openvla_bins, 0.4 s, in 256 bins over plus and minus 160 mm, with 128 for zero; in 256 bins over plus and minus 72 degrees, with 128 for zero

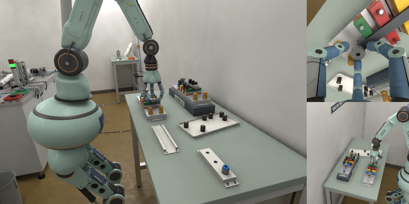R -2 -16 913, 4 93 35, 83 -23 51, 39, tips 0 -27 147, 24 14 146, -24 14 147. Base. Camera 390, -4 -93 -35

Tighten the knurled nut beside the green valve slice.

128 128 128 128 128 128 50 128 134 128 125 126 128 132 126 128 128 128 128
